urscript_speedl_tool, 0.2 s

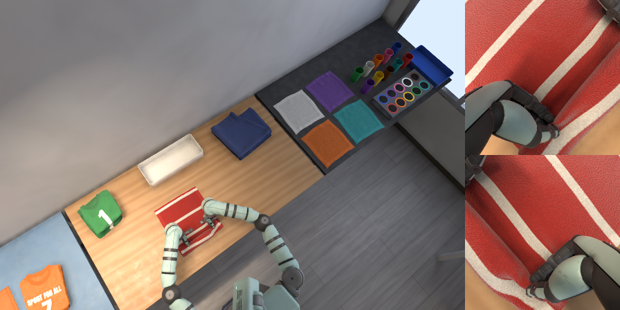R -14 1860 361, 39 70 -60, -50 71 50, 2, tips 11 28 106, 16 41 105, 4 44 106. L -146 1857 262, 45 70 -55, 32 -71 -63, 2, tips 14 -30 105, 18 -46 106, 3 -43 106. Base. Camera 2662, 5 92 39, 100 -5 0

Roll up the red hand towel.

speedl(in_tool([0.001, -0.008, -0.015, -0.66, -0.01, 0.03]), a=5) # right
rq_move(188) # right
set_thumb([-0.005, -0.112, 0.019]) # right
set_index([0.002, 0.102, 0.014]) # right
set_middle([-0.003, 0.077, 0.007]) # right
speedl(in_tool([0.003, 0.000, -0.020, 0.65, 0.00, -0.01]), a=5) # left
rq_move(181) # left
set_thumb([0.000, 0.070, 0.007]) # left
set_index([0.001, -0.069, 0.004]) # left
set_middle([-0.001, -0.062, 0.003]) # left
set_base([0.000, 0.000, 0.00])
